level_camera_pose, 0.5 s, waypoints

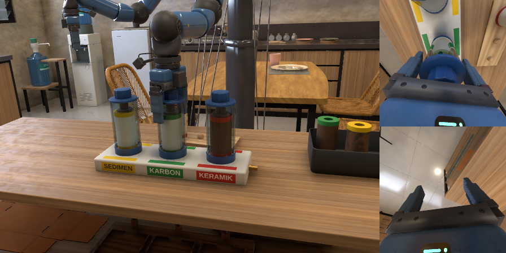R -502 115 1490, 0 100 0, 39 0 -92, 94. L -60 251 852, 0 100 0, 59 0 81, 90. Base. Camera 409, -1 32 95, 100 4 0
R374529623500600500539500408094 L485563463500600500559500581090 B500500500

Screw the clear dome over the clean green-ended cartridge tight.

R375529622 L485563463500600500543500590050
